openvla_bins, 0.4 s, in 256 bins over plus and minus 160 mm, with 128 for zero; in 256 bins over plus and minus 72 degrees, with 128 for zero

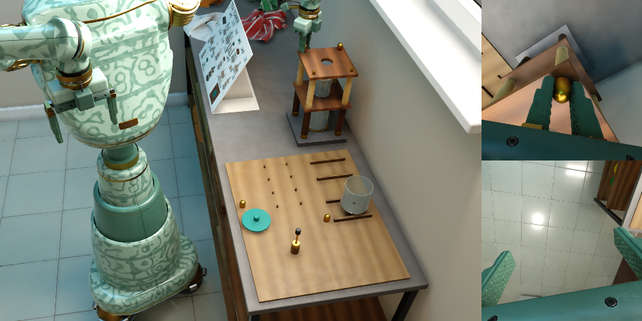R -328 -72 1107, -3 72 69, 85 -35 40, 110. L 221 -396 1811, -3 72 70, 57 -56 60, 19. Base. Camera 1314, 3 -71 -70

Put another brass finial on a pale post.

128 128 128 128 128 128 255 127 132 132 128 128 128 20 128 128 128
